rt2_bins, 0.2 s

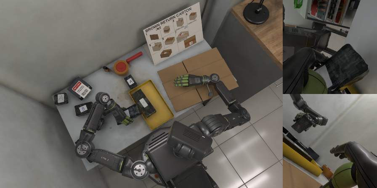R 372 -274 72, 45 70 -55, 13 56 82, 96, tips 16 -14 121, 21 106 124, 4 106 125, -13 107 122, -28 104 102. L 366 141 143, -8 -52 -85, 97 -24 5, 72, tips 16 -6 125, 20 -96 127, 4 -90 125, -13 -93 121, -27 -95 107. Base. Camera 52 121 1482, 27 -9 -96, -51 -86 -6

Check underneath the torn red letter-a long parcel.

0 128 128 128 128 128 128 0 128 128 128 128 128 128 128 128 128 128 128 128 128 128 128 108 145 110 172 120 127 102 128 128 128 129 128 128 128 128 128 128 128 128 128 128 128 128 128 128
